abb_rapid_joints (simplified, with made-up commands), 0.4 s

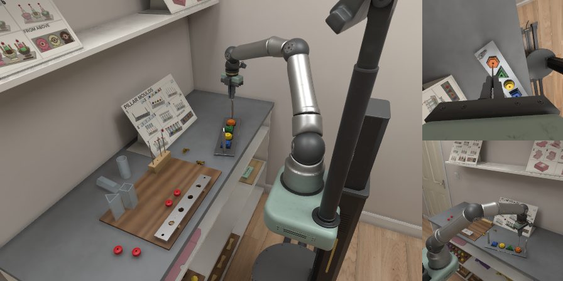R joints 69 44 46 78 -31 70 -96, 495 -393 1007, 3 1 -100, -97 25 -3, 4. Torso joints 509. Camera -29 874 1671, 38 -73 -57, -90 -43 -5
MoveAbsJ [69.1,43.7,46.4,78.4,-30.8,69.8,-96.1], v10, fine, tool0;
g_MoveTo 3.9;
Set_torso [508.6];

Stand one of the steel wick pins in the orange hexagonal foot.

MoveAbsJ [69.3,44.0,46.1,79.3,-30.8,68.3,-95.7], v30, fine, tool0;
g_MoveTo 0.0;
